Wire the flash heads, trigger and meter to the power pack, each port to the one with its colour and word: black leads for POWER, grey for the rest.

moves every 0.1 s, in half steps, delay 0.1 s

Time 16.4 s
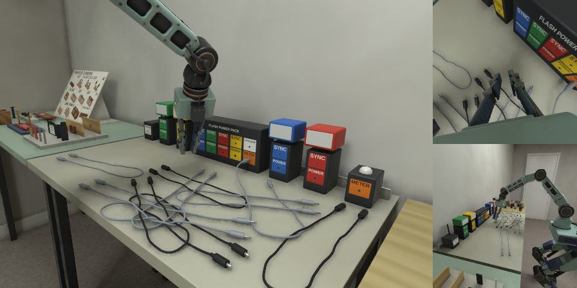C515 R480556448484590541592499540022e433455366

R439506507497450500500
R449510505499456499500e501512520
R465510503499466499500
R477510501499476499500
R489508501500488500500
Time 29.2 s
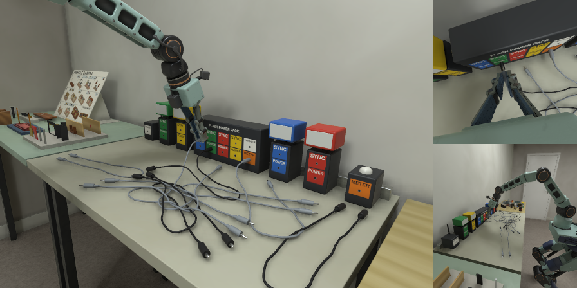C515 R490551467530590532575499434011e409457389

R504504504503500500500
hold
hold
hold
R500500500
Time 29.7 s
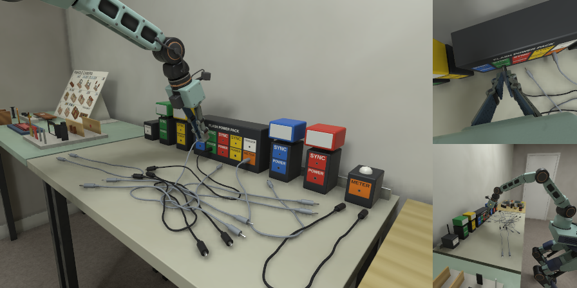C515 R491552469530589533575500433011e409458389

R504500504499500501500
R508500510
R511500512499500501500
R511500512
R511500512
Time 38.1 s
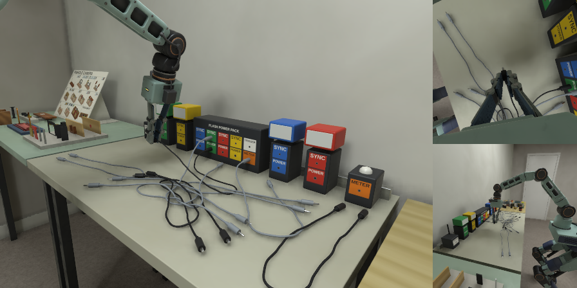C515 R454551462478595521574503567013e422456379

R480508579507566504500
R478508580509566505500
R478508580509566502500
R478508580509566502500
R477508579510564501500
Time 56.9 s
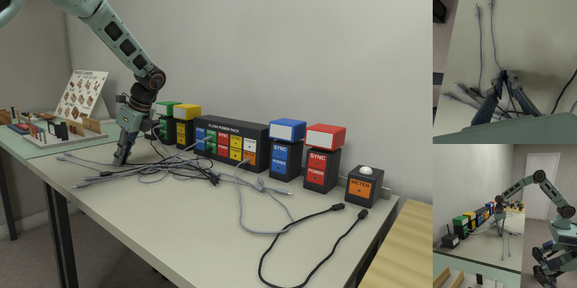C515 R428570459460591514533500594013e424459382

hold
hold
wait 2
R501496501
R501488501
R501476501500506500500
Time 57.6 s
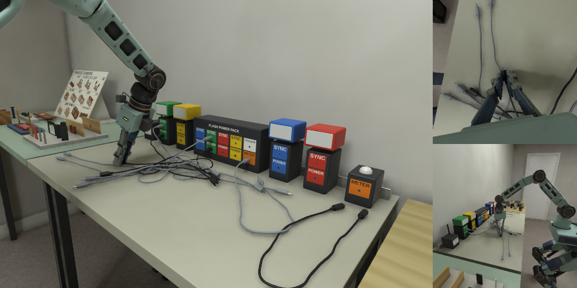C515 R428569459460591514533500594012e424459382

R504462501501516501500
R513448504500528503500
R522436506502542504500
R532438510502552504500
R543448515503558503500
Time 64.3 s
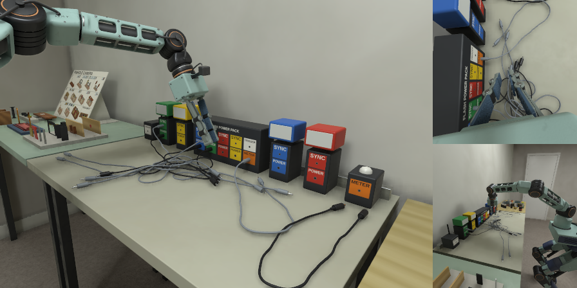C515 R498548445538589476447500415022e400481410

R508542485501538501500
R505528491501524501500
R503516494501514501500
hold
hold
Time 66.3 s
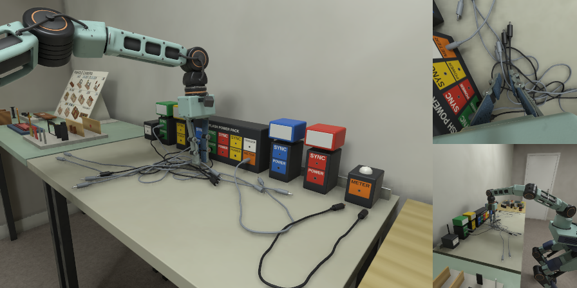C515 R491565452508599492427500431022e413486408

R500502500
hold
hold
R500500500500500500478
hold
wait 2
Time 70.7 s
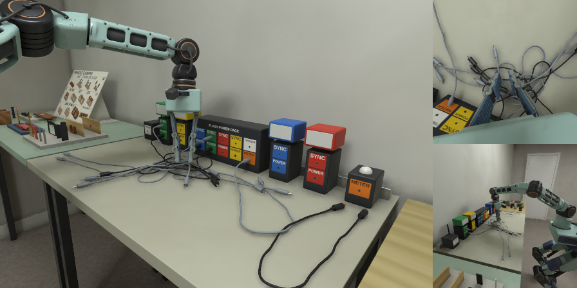C515 R480558440501599484400501499022e403481409

R530462484487476499500
R540472477484472499500
R549486469483472498500
R552496466484472497500
R551506468486472495500
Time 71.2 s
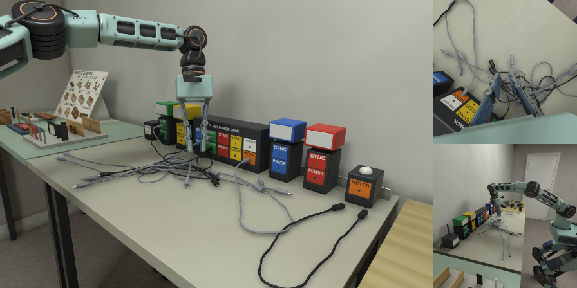C515 R490550434507596472403500476022e410482407

R544518472486472495500
R533528479486474495500
R523532486488478495500e485520513
R512526492491484495500e481518515
R507518495496490496500
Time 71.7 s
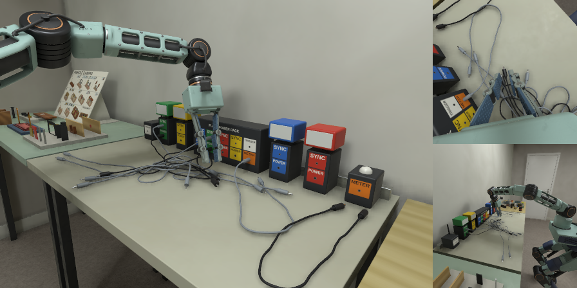C515 R500556428518591464411500454022e411487409

R501510499
hold
R500500500
hold
R501500499
R505504491500502500500
R510510480500506500500
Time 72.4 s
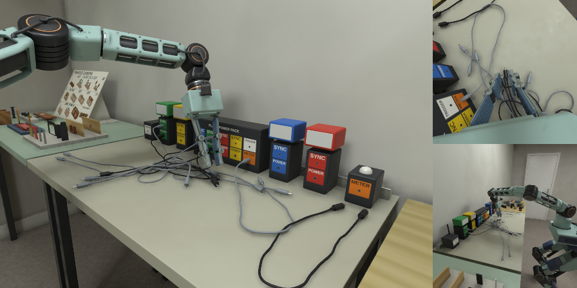C515 R500558428520591463412500452022e409488410

R514522472500508500500
R514534472500508500500
R509538481
R504538493
R497530506
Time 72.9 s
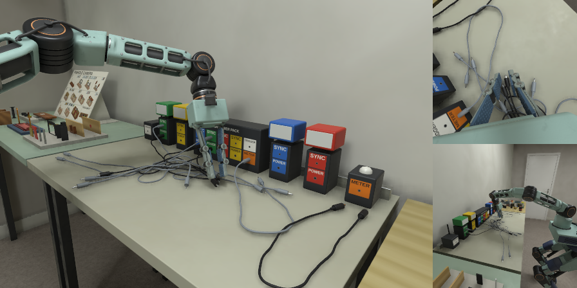C515 R503564422518591462410500457022e412490410

R495520512
R492508517
R490504520
R491502519
R495502512
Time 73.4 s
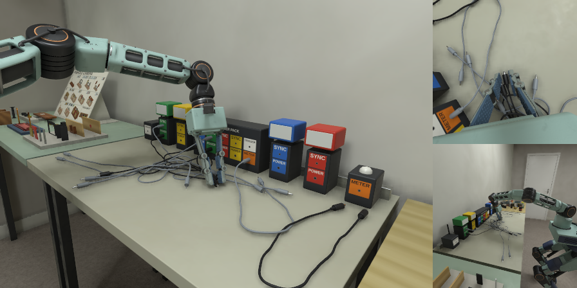C515 R502569425518591462410500457022e411493412

R497500506
R499500501
hold
hold
hold
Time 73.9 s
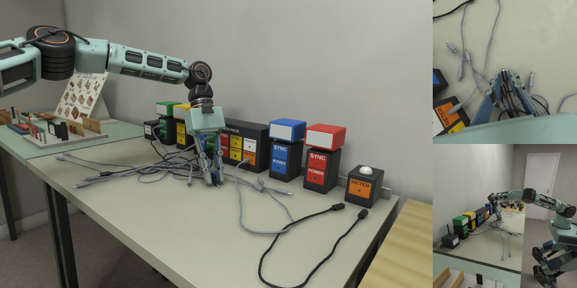C515 R501569427518591462410500456022e411493412

R500500500500502500478
hold
hold
hold
hold
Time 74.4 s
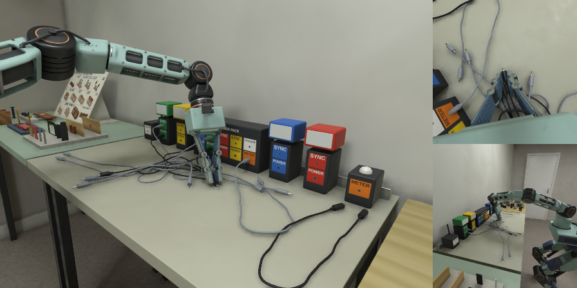C515 R501569427518591462410500457013e412493412

hold
hold
hold
R500496500500498500500
R500490500
R497476503500494500500
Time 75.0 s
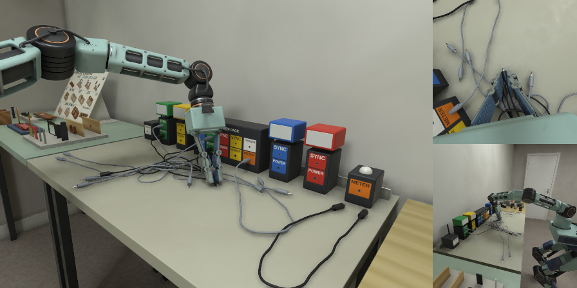C515 R501569427518591462410500456013e411493412

R495458506500488500500
R491442510499478499500
R488430516499466499500
R484428526499458499500e453454492
R479434535499454499500
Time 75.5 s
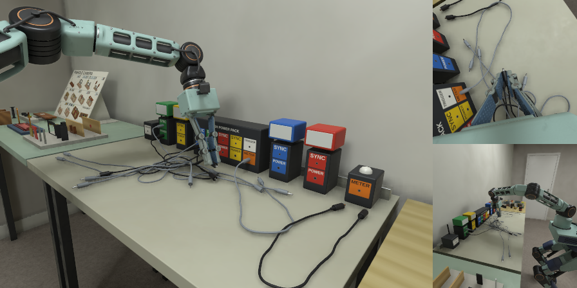C515 R499555430526590466421500439013e405485410

R470454548497452500500
R465470560499450499500
R461486567499452499500
R455494573499450499500
R453498576499450499500
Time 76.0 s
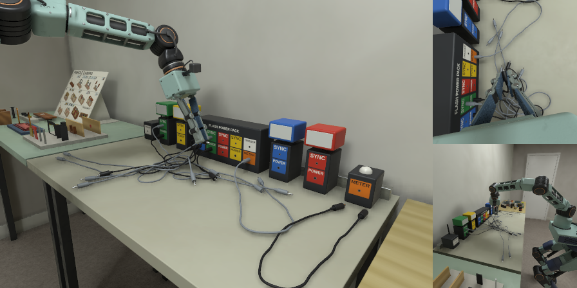C515 R490545445540590480456499410013e392475408

R453500576501452499500
R453500576501450499500
R453500576501450499500
R453498576501450499500e478488491
R453498576500450500500
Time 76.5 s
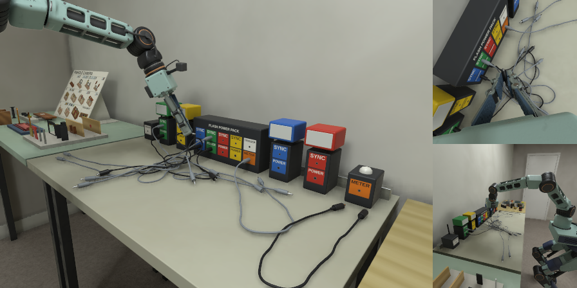C515 R477545465546589500501499400013e383470405

R453498576500450500500
R455500573501452499500
R457510569501450499500
R463524558503452500500
R471540550503452500500
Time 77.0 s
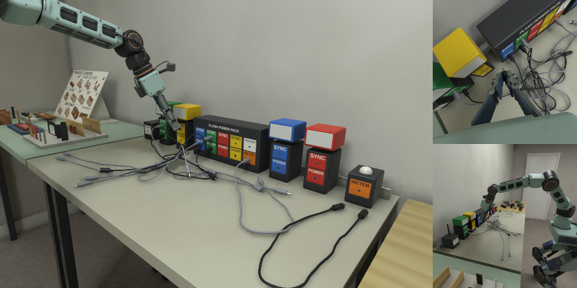C515 R465547485543588520546498411013e382468403

R481556539503454500500
R490558529503462500500
R498550523503472500500
R501536517500482500500
R505520513500492500500
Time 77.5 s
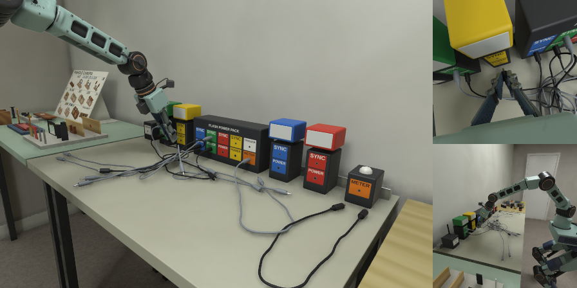C515 R462560494534588535573499432013e389467403

R503510508
hold
hold
hold
hold
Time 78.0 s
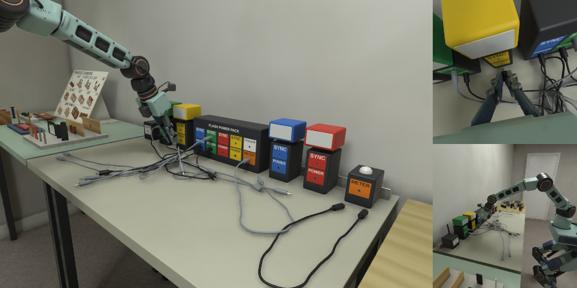C515 R463562495533588536575499434013e391469404

hold
hold
hold
R504500504501500499500
R509498511504500498500
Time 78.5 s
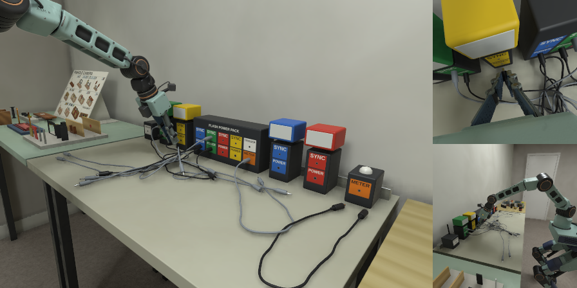C515 R463562495533588536575499433013e391469404

R511500512
R509500511501500499500
R508500510
R510500509
R512498511
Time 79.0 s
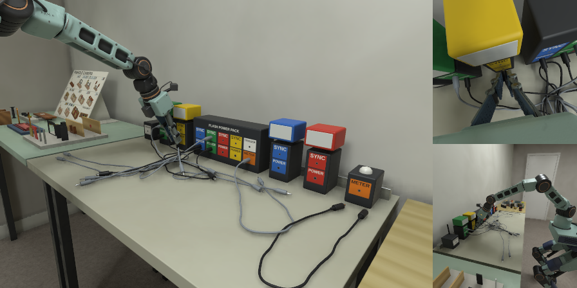C515 R465562498534587537575499433013e392471405

R513498512
R515498513
R516498515
R515498513
hold
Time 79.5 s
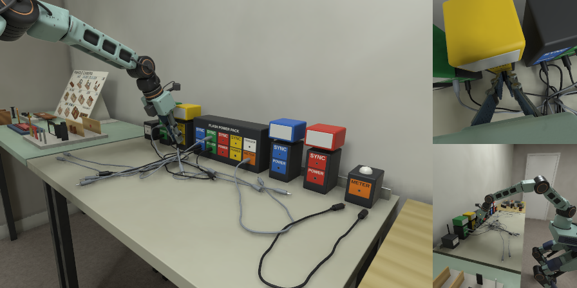C515 R466562499533588536575499434013e395473406

R507498507
R503500503
R500500500
R497500497
hold
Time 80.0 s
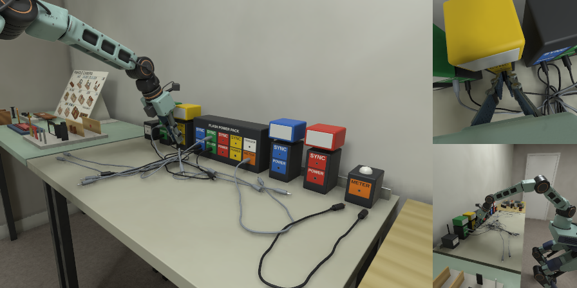C515 R466562499534587537575499433013e394473406

hold
R498500496500500500510
R498500496500500500509
R497498497499500501500
R500498500
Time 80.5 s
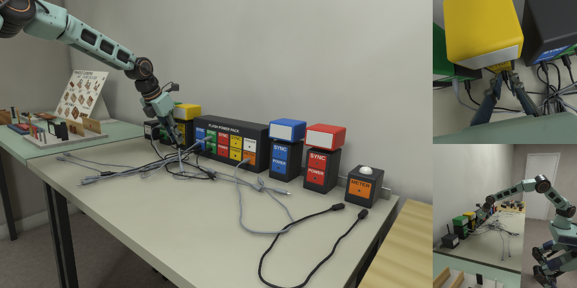C515 R466562499534586537575499434022e393472406

hold
R497496497
R494490495
R492478488500506500500
R492468482500512500500
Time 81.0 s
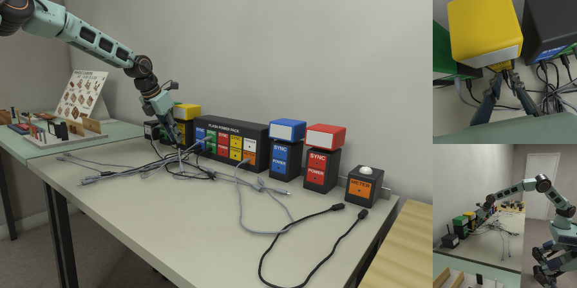C515 R465560498534587537574499433022e393471405

R491456481500524500500
R496450478499536501500e453500504
R500452473499546501500e455512511
R507458469499552501500e467522516
R514470458497558503500
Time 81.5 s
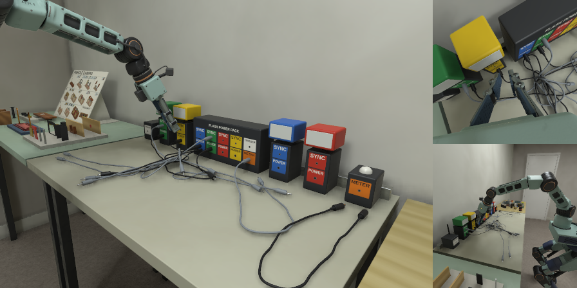C515 R464548491542587525550500414022e383469405

R515484451497558503500
R517494443499558501500
R518500438499558501500
R520502437499558501500
R520502437500558503500
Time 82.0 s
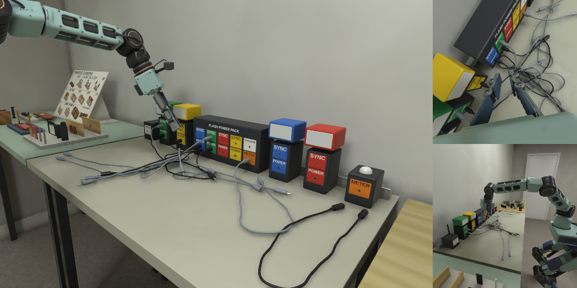C515 R468545477547588500499500400022e380475408

R518500435500558503500
R518500435500558503500
R518502438500558503500
R518504438500558503500
R517510443500558503500
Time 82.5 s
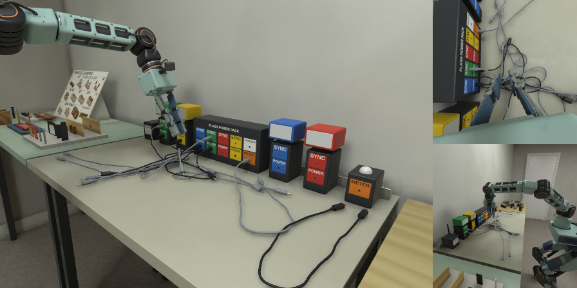C515 R473545459538589477447501415022e386480411

R513518450500556503500
R511526461501550501500
R509532473501544501500
R503526484501532501500
R502520491501518501500
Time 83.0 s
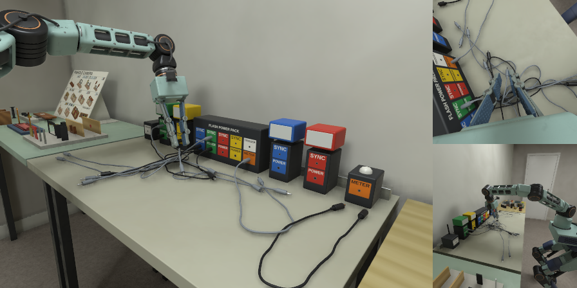C515 R476551449522590463414500449022e396486413

R500508497500508500500
hold
hold
hold
R501502499504502501500e496500502
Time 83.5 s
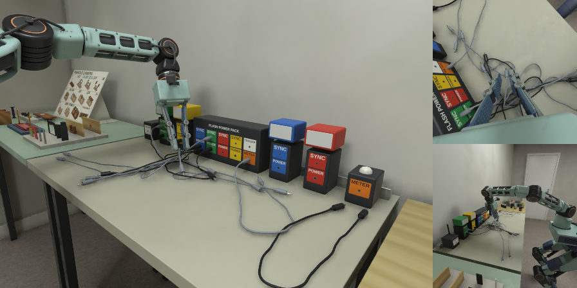C515 R476553448520590462411500453022e399488413

R500506497509504505500
R501512496516506509500
R504514496525508512500
R505516491529510513500
R505518491529510513500
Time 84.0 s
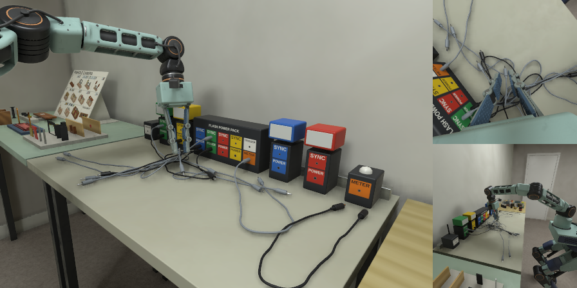C515 R477555447512596475409500458022e399484411

R504520493529510513500
R503520494527508511500
R503522494522506509500
R501524496514506505500
R501526499
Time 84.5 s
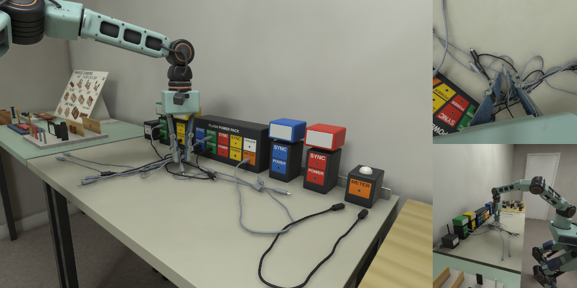C515 R477561445501600498406500465022e400475406

R500524500503500500500
R500520500
R500512500
hold
hold
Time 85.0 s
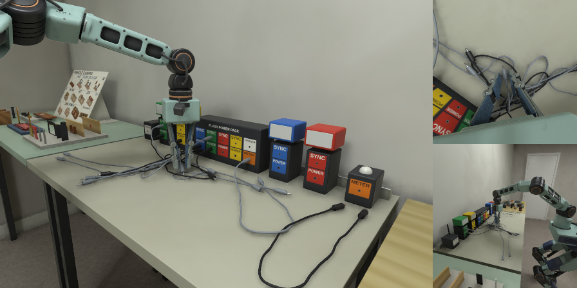C515 R478566445501600500406500466022e401475406

hold
R500500500500500500478
hold
hold
hold
hold
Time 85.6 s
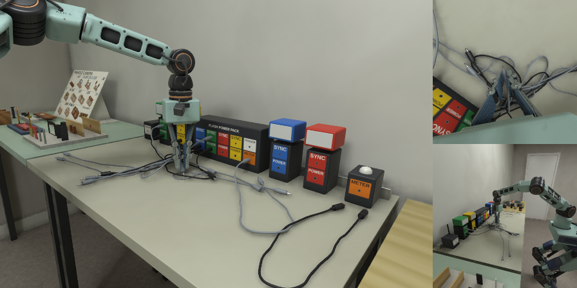C515 R478566445501600500406501466011e401475406

hold
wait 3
R500492500
R499484501500498500500
R497470503497488500500
R498458509494476497500
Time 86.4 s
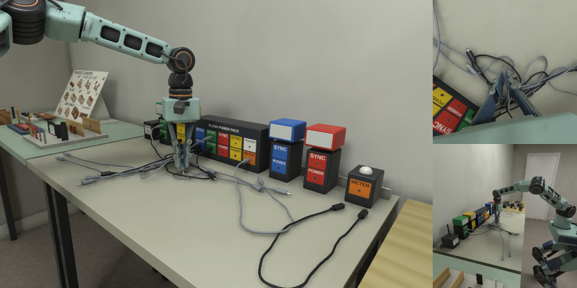C515 R477565445501600500406500466011e401474406

R498446514491462495500
R495442520488450492500e492498500
R493446529487442491500e486500504
R489454536488438489500e483500504
R485468546489438488500
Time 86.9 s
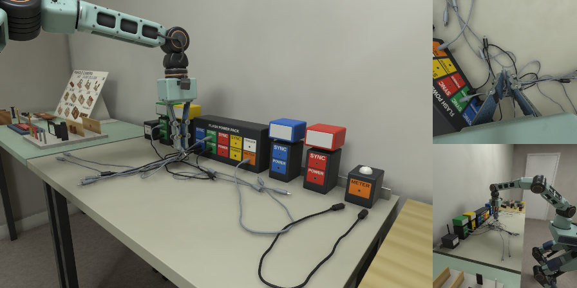C515 R476551450507599493426501433011e399473405

R480480555491436486500
R477490561492436485500
R475498564495438485500
R475500564498436485500
R472498564499436483500
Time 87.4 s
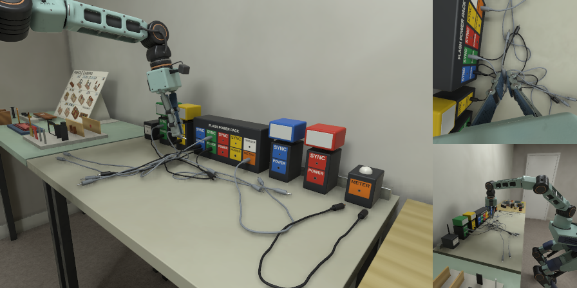C515 R471546464525597493476500403011e392473407

R470496562502436483500
R470498562503436484500
R473500559506436484500
R473500559508436485500
R477508552508440485500e491474481
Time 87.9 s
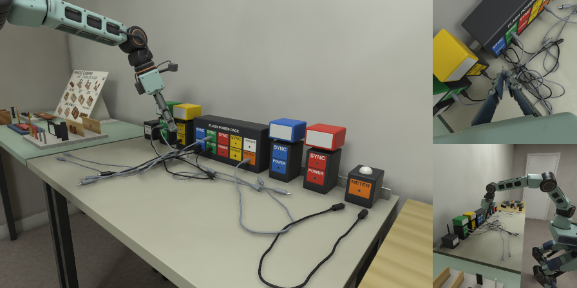C515 R464546481538592514535500407011e383468404

R485516546508446488500e503480484
R493522534508458491500
R500522524507470495500
R504516517504482498500
R506510511
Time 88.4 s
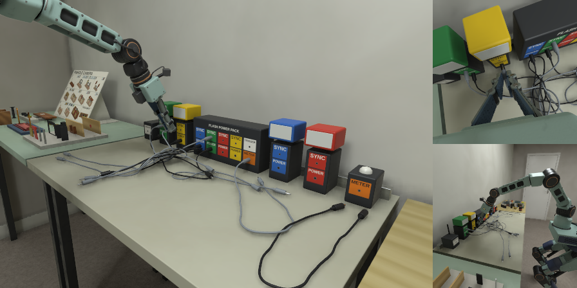C515 R461550492536586536572499431011e385463400

R503506506
hold
hold
R504500504
R508500510
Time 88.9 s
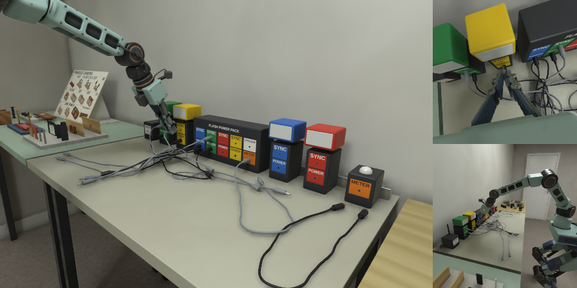C515 R461552494535586538575499433011e387464401

R509500511
R509500511
R509500511
R511500512
R513498512
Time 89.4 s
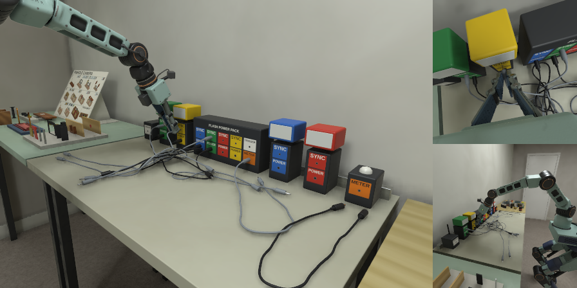C515 R464552496534586538575499433011e389467402

R516498515
R516498515
R519498517
R518498516
hold
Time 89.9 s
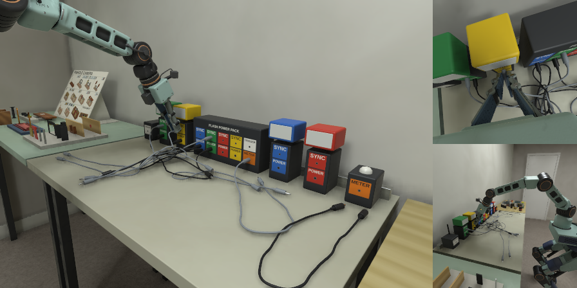C515 R465552498533587536575499433011e392469404

R507498507
R503500503
R501500499
R498500496
R498500496
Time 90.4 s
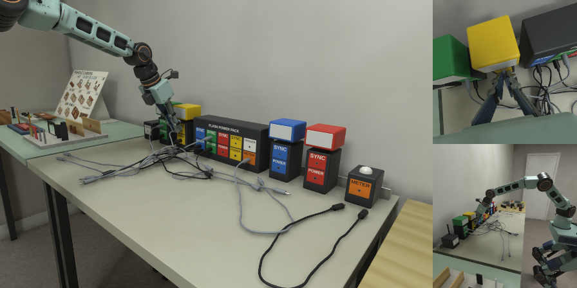C515 R466552498534586538575499433011e391469404

hold
hold
R498500496499500501511
hold
hold
hold
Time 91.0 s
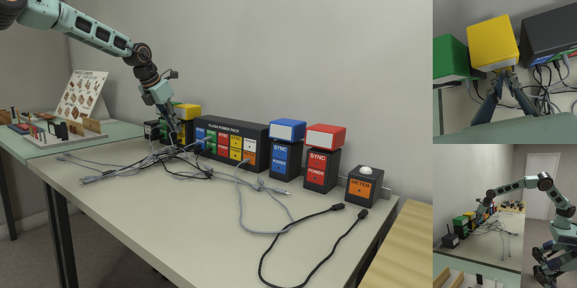C515 R465552498534586538575500433019e391468403

R499498499
R496492496
R494484489500504500500
R493478481500510500500
R498474469500520500500
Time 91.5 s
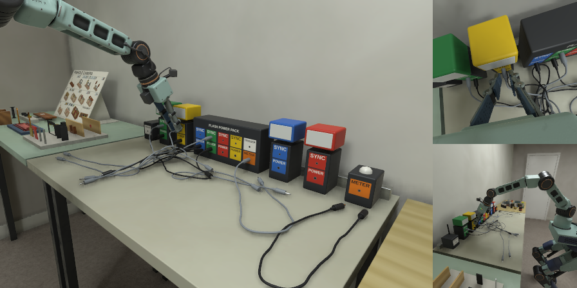C515 R465550497534586537574500433022e390467402

R511474456500532500500
R523484445499544501500
R534492439497556503500
R541498434497560503500
R542502433497562503500e488536525
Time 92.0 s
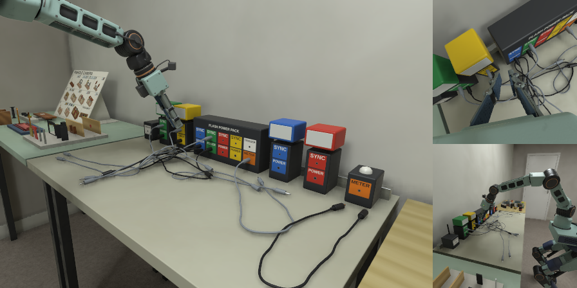C515 R468545484544587524547500412022e382466402

R543500431497562503500e500538527
R543502431497562503500e513536525
R545500430500562503500e524532521
R543500431500562503500
R542500433500562503500
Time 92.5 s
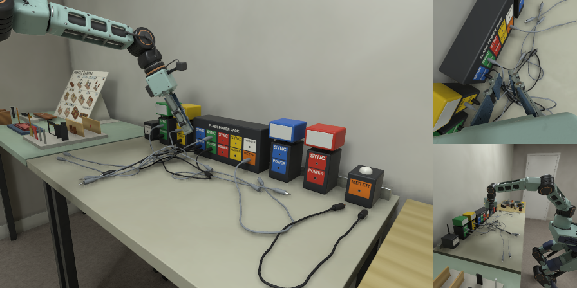C515 R480545465547588496491500400022e384474408

R543502428500562503500
R541504431500560503500
R539506433502562504500
R535512443502558504500
R530518452501552501500
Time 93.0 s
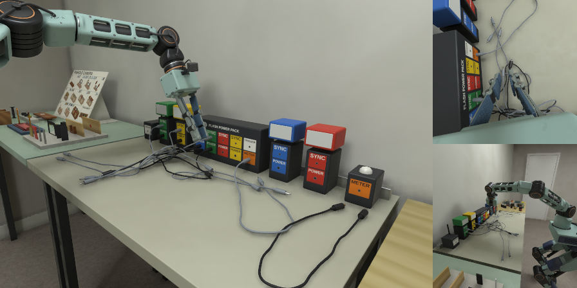C515 R491545447535590473438500421022e398482411

R520524466501540501500
R512522481501526501500
R505514491500514500500
R501506499500506500500
hold
